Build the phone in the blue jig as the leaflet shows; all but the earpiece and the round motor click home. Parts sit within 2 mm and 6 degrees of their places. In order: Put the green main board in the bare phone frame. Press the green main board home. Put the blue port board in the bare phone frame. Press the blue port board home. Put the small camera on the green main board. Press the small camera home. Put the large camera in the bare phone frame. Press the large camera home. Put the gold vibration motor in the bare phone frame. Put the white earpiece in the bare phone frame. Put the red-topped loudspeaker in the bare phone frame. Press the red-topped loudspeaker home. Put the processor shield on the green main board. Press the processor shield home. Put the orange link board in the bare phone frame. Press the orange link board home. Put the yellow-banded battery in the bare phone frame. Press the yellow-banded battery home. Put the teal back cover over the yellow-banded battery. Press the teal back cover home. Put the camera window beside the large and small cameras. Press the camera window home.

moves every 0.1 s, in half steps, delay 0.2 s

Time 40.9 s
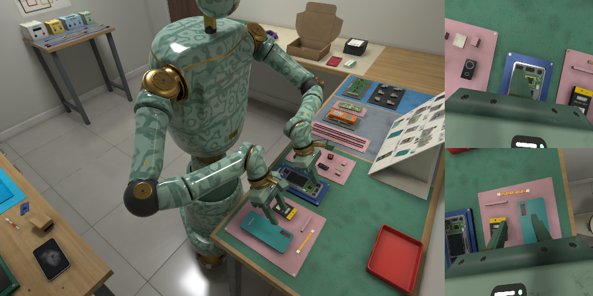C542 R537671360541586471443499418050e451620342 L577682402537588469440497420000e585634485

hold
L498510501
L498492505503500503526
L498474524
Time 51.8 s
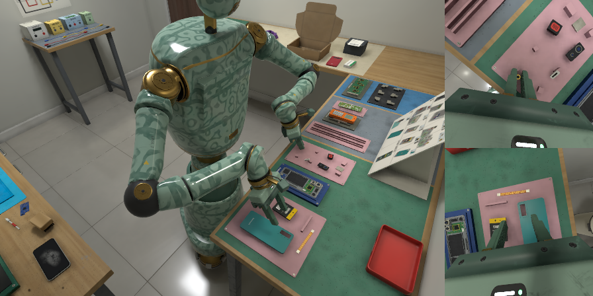C542 R538671360541587471443499418050e451620342 L576686453544590493488499401010e590635519

L499464453500514500500
L499470430500518500500
L498476411500520500500
L496484401500520500500
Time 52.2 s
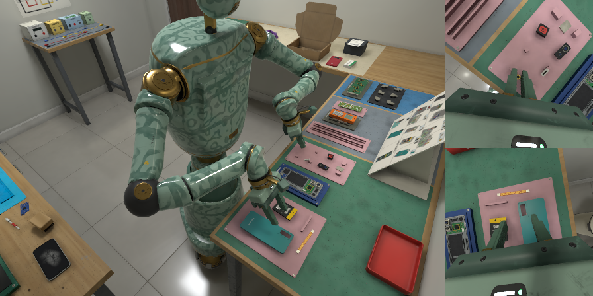C542 R538671360541587471443499418050e451620342 L576680449543590491482499402010e591632514

L496490399499520498500
L496494399497520499500
L496498399498520501500e474510433
L497504396498520501500
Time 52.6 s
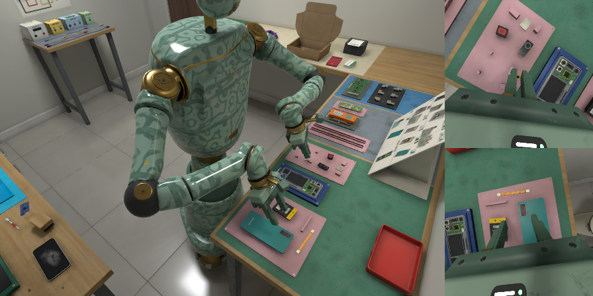C542 R538671360541587471443499418050e451620342 L575676428542590485468499405010e590632498

L496508399498520501500
L497508407497520499500
L497510420497520499500
L498512434497520499500
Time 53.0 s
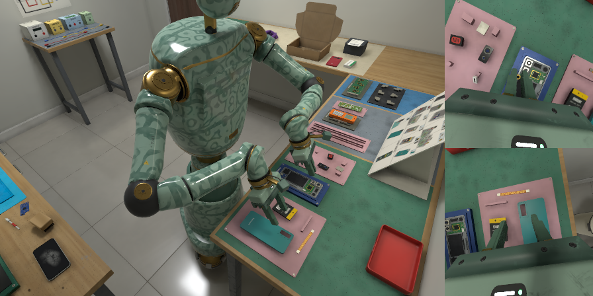C542 R538671360541587471443499418050e451620342 L574677406539590479455499411010e584633483

L499510451497520499500
L499506470498516501500
L499504487
hold
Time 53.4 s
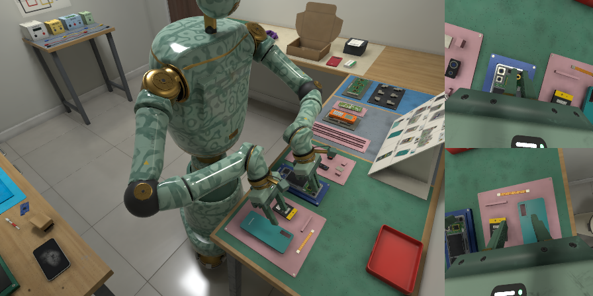C542 R538671360541587471443499418050e451620342 L574679390535589472441498419010e579632473

hold
hold
hold
L498506501
L498512501
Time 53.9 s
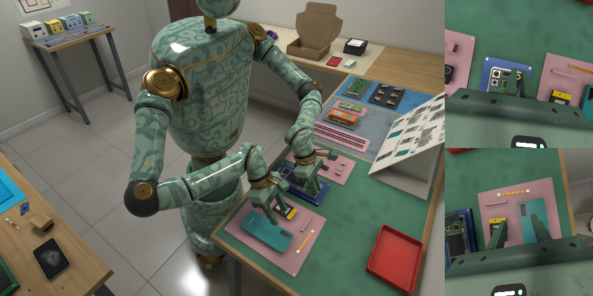C542 R538671360541587471443499418050e451620342 L574680389535589471440498420010e579632473

L498514501
L500512500
L500508500
L498504501500500500506
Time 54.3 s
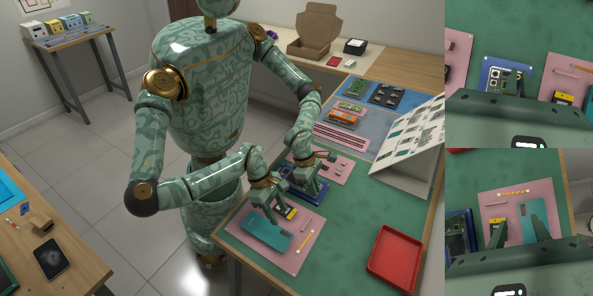C542 R538671360541587471443499418050e451620342 L574682389535589471440498420010e579633473

hold
L496500500
L497492499
L497484499500500500513
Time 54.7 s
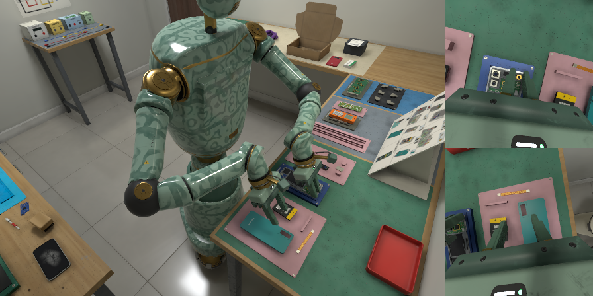C542 R538671360541587471443499418050e451620342 L574683390535589471440498420016e579633473

L497478499
L500478500
L501486502
hold
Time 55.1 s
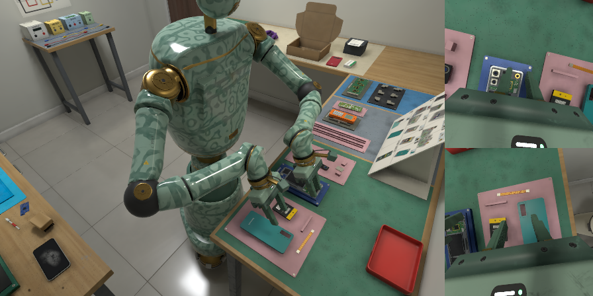C542 R537671360541587471443499418050e451620342 L573680389535589471440498420029e579632473

L500498500
L500498500
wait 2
L501490513497500499491
L502480529494498496500
L504480550490496495500
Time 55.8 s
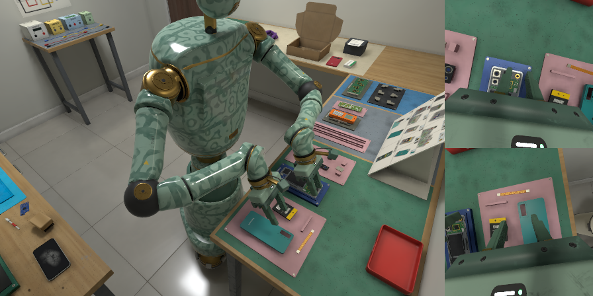C542 R538671360541587471443499418050e451620342 L574679389535589472440498420029e579632473

L505486569489496494500
L507494585486496492500
L507500598486496492500
L507506602486496492500
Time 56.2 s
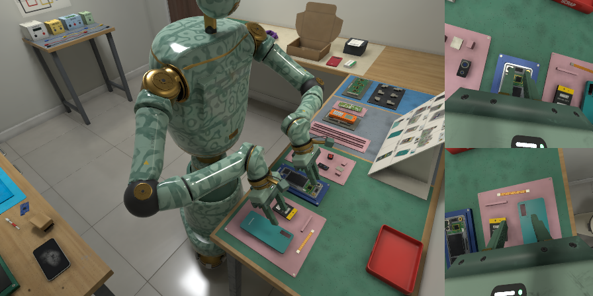C542 R538671360541587471443499418050e451620342 L574675399538586466441495419020e584633483

L508510600486496492500
L506516590486496492500
L505516575487496494500
L504516556487496494500
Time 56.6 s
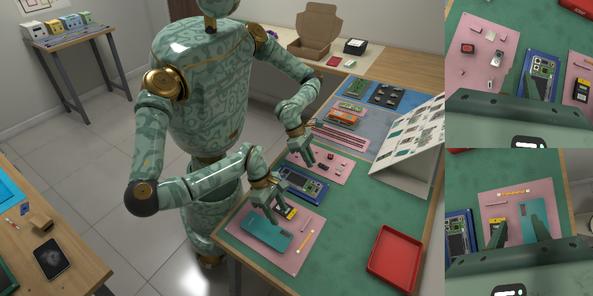C542 R538671360541587471443499418050e451620342 L576676423545579458443488418020e589636510

L504514539487498494500
L502510521492500497500
hold
hold
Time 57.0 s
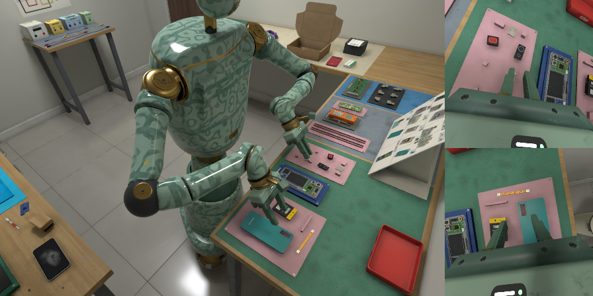C542 R538671360541587471443499418050e451620342 L577679433548573452445483419020e588636521

hold
L500508500497500499500
L500518500
L500520500
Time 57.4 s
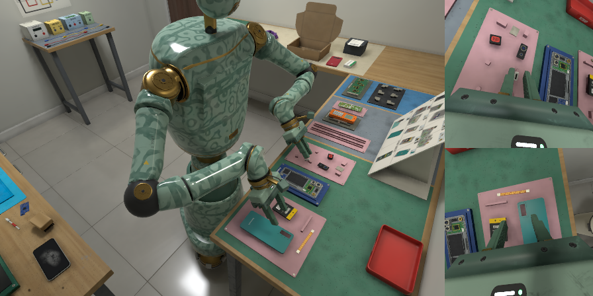C542 R538671360541587471443499418050e451620342 L577680434549572451444482419020e588636522

L500516500
L498510501
L498506501
hold
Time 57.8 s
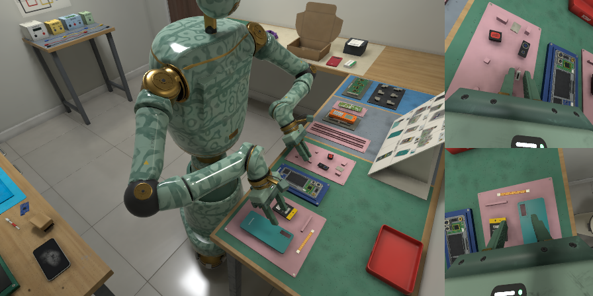C542 R538671360541587471443499418050e451620342 L577684434549571450444482419020e587637523

hold
L500500500500500500488
hold
hold
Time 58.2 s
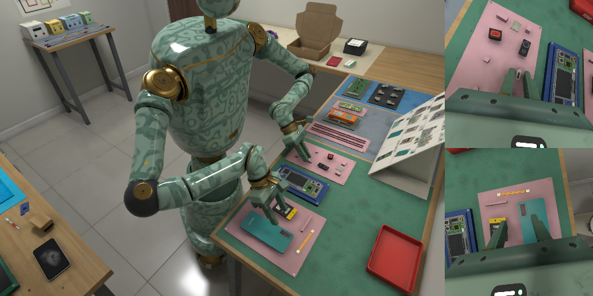C542 R538671360541587471443499418050e451620342 L577685434549572450444482419014e587637523

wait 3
L500484500499498503500
L500472496500492506500
L500472489499484513500
L500476483499476520500
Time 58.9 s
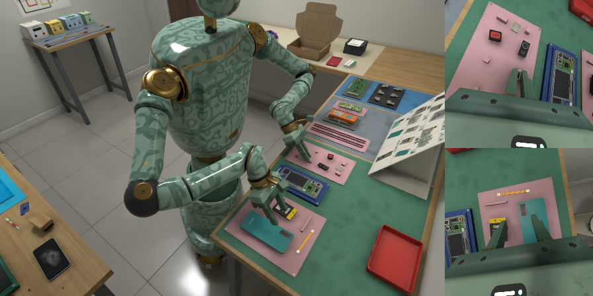C542 R538671360541587471443499418050e451620342 L577683434549572451446481418008e587637523

L500480478498470524500
L500484472498470524500
L500488466500470522500
L500490461502470521500
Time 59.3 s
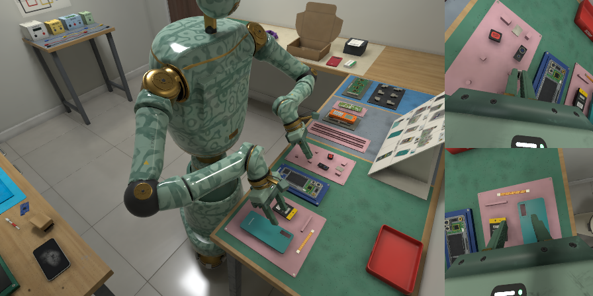C542 R538671360541587471443499418050e451620342 L578678430545579459465473410008e587639517

L499492458502468521500
L500494455501468519500
L500496455501468519500
L499500458501468519500
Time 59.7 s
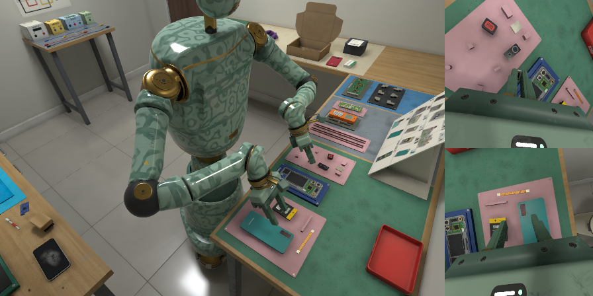C542 R538671360541587471443499418050e451620342 L578676421540586470492471405008e585641504

L498502456503468518500
L498502456504468516500
L499504458504468516500
L498504462504466516500
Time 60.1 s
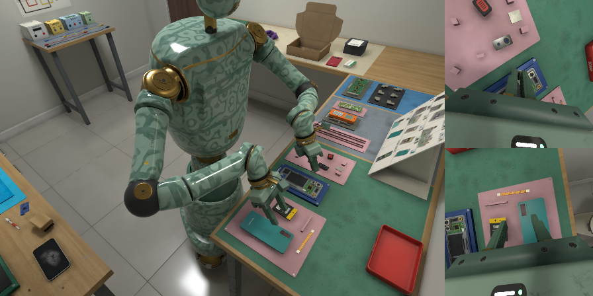C542 R538671360541587471443499418050e451620342 L578676411534592481519473405008e582641491

L498504467504466516500
L496506467506466515500
L498506471505466513500
L497508475507466512500
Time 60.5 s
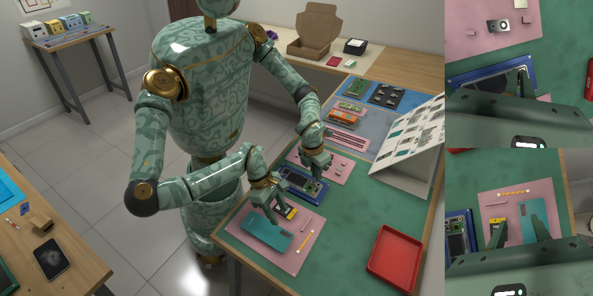C542 R538671360541587471443499418050e451620342 L578678403525596492545481413008e578639478

L498506479507466512500
L497506482507466512500
L497506486509468512500
L496504491508470510500
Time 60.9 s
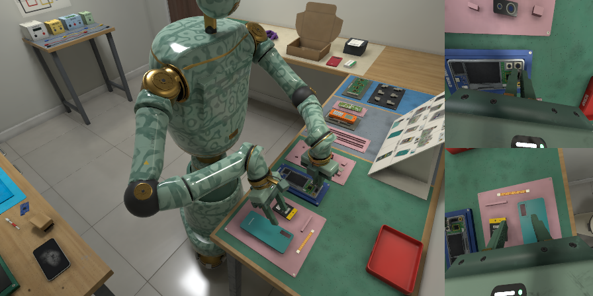C542 R538671360541587471443499418050e451620342 L577680397514599505570493429008e572634466

L499500496504480505500
hold
L501500502
hold
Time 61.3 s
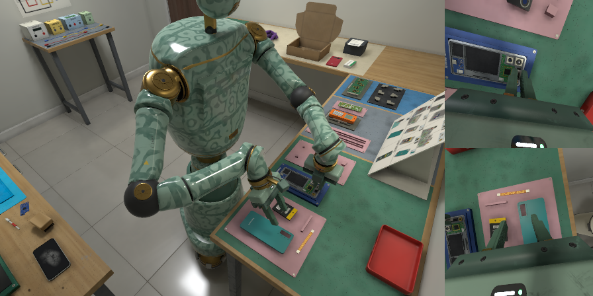C542 R538671360541587471443499418050e451620342 L577680395508599511580500440008e570631462

hold
L498506501
L498514501
L498514501
L500510500
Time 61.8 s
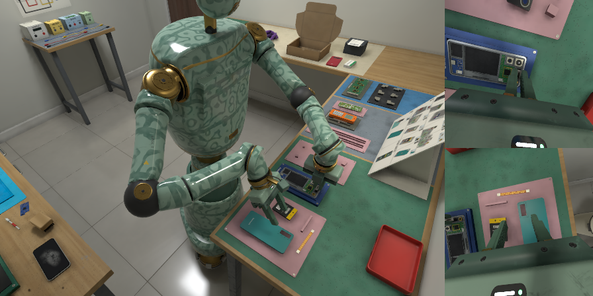C542 R538671360541587471443499418050e451620342 L577682395509599511580499440008e570632462

L500506500
L500504500500500500506
hold
hold
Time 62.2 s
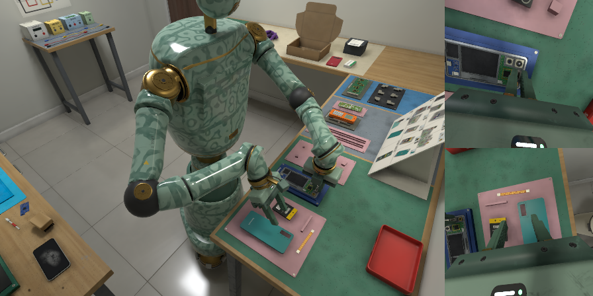C542 R538671360541587471443499418050e451620342 L577684395509599510580499440008e569632462

L499502503
L499500503
L499494503
L499486503500500500512
L500478500
L500478500
